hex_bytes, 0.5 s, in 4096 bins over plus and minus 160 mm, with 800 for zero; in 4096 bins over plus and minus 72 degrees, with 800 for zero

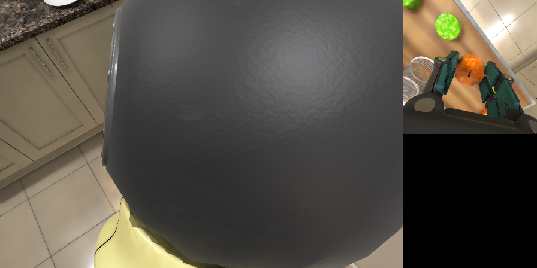R -133 598 416, 1 100 0, -93 1 36, 48. Camera 1566, -3 87 49, 100 3 0

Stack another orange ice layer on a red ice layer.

3954D25138008004309F6
